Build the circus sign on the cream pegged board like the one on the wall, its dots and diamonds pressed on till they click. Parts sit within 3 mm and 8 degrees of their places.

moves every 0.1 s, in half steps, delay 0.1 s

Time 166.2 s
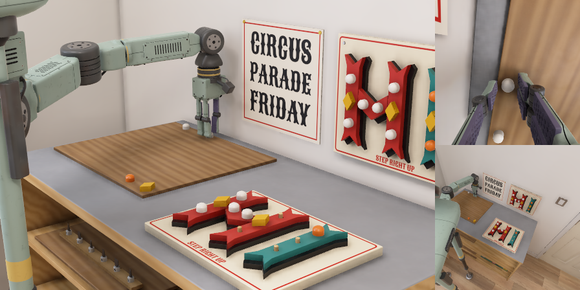C518 R494633706500600500433500426032e416577660

R500504500
hold
hold
R500500500500500500478
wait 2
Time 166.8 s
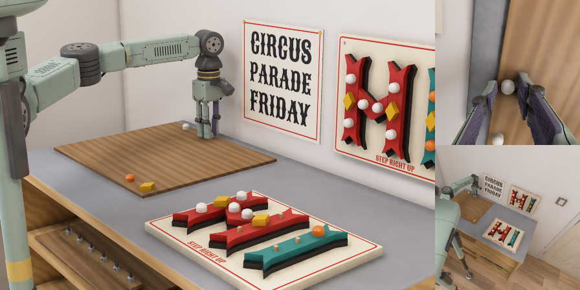C518 R494634706500600500433500426029e416577660

hold
hold
hold
hold
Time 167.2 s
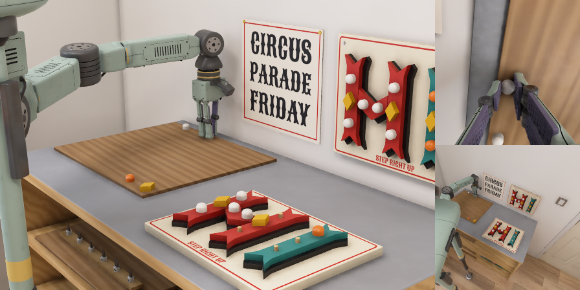C518 R494634706500600500433500426019e416577660

hold
R500490500
R500470500
R502446491
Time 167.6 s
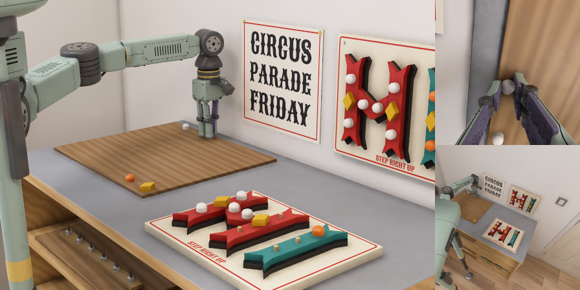C518 R494631706500600500433500426019e416576659

R505424478
R509422453
R516434422500502502500
R522456398500504502500
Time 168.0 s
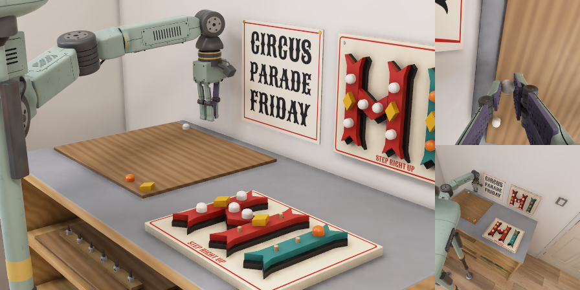C518 R496617697500600501432501427019e415568659

R524476389498504500500
R525492385498504500500
R525498383498504500500
R525500383498504500500
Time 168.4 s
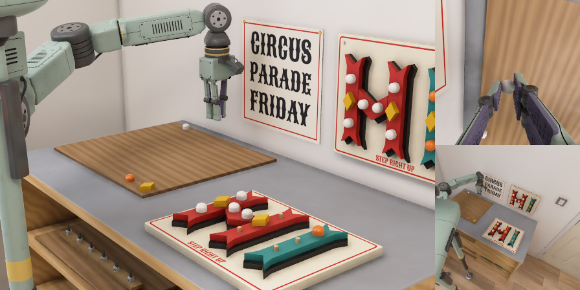C518 R501614673500600501430501429019e413565658

R525500385498504499500
R525502385498504500500e523500492
R526502380498504500500e531502490
R527502382498504500500
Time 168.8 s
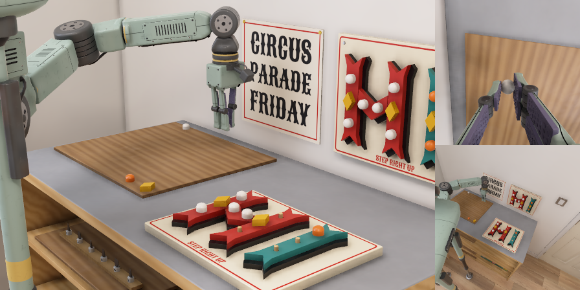C518 R506614649500600501428500431019e417564657

R525500385498506500500
R525500385
R525500383500504500500
R527500382500504498500
